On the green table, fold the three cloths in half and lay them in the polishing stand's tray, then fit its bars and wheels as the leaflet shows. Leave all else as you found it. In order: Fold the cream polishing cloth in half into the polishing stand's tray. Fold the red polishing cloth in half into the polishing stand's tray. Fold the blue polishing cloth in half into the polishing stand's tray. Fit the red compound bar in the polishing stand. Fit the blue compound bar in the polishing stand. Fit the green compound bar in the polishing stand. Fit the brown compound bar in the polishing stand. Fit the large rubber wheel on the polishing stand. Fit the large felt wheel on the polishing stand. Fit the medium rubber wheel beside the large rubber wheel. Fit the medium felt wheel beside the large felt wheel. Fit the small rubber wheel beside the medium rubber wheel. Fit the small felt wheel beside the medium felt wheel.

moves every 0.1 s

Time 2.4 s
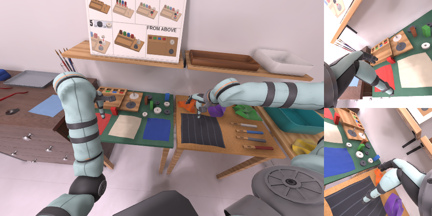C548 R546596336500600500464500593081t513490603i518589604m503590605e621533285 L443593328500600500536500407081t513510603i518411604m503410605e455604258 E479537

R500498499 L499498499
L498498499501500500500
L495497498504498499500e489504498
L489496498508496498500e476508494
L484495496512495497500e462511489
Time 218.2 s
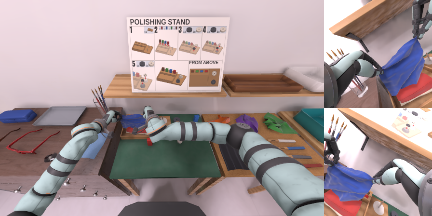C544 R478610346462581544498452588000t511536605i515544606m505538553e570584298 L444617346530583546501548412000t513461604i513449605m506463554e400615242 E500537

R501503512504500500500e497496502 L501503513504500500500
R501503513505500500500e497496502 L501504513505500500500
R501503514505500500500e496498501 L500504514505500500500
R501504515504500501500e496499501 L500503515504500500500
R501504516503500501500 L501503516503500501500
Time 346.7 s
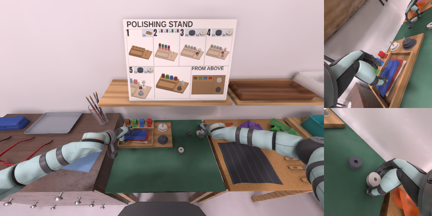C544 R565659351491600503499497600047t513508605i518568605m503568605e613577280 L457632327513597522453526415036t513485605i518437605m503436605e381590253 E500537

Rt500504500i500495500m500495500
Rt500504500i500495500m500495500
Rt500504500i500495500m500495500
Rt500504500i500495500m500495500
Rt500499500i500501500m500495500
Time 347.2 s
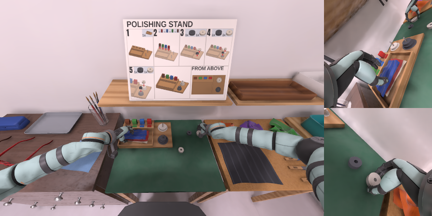C544 R565659351491600503499497600038t513512605i518562605m503561605e613577280 L457632327513597522453526415036t513485605i518437605m503436605e381590253 E500537

Rt500506499i500497499m500499499
Rt501513498i500493499m500498499
Rt501517497i499491498m500497498
Rt500512498i499493499m500497499
Rt500513498i499491498m500495499
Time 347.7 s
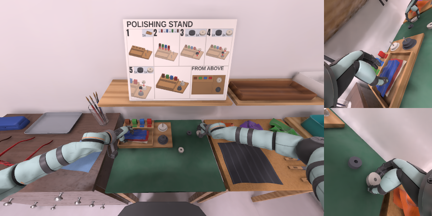C544 R565659351491600503499497600035t513513604i518562605m503561605e613577280 L457632327513597522453526415036t513485605i518437605m503436605e381590253 E500537

hold
hold
R498491499e500493504
R495484500
R492482500
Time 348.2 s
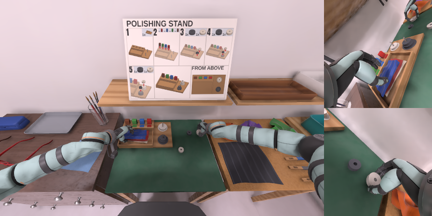C544 R564655351492600503499497600035t513513604i517562605m503561605e613574281 L457632327513597522453526415036t513485605i518437605m503436605e381589253 E500537

R490484501
R487487501501500501500
R484488502
R480489503501500500500
R476490503501500500500
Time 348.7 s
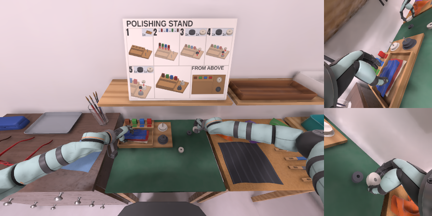C544 R558649352491600504499496600035t513513604i517562605m503561605e611572284 L457632327513597522453526415036t513485605i518437605m503436605e381589253 E500537

R474491504502500500500
R472492504e483503512
R470492504502500500500e481502513
R470492504
R471492504501500501500
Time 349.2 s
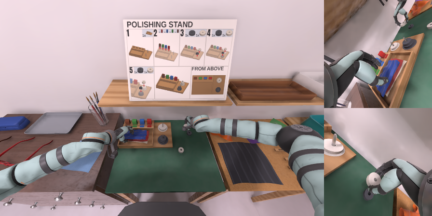C544 R541645355491599507499493600035t513513604i517562605m503561605e602575290 L457632327513597522453526415036t513485605i518437605m503436605e381590253 E500537

R472492504
R473492504
R474491504
R474492504
R474494504
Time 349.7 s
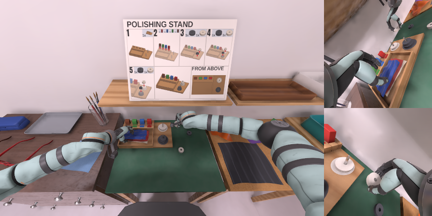C544 R525642358490599507499493600035t513513604i517562605m503561605e592576295 L457632327513597522453526415036t513485605i518437605m503436605e381590253 E500537

R474494504e477499510
R475495503
R477497502
R478498502
R479499501
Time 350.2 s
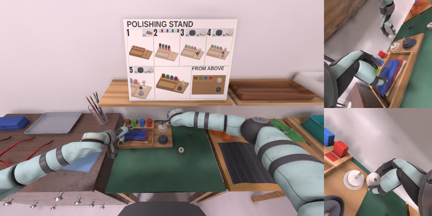C544 R513640360490599507499493600035t513513604i517562605m503561605e580577299 L457632327513597522453526415036t513485605i518437605m503436605e381590253 E500537

R480499500
R483499500
R486499501
R492498500
hold
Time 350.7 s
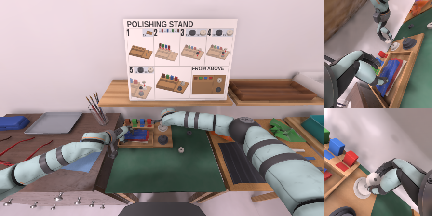C544 R503641361490599507499493600035t513513604i517562605m503561605e572578300 L457632327513597522453526415036t513485605i518437605m503436605e381590253 E500537

hold
R501499499
hold
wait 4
R503498499
hold
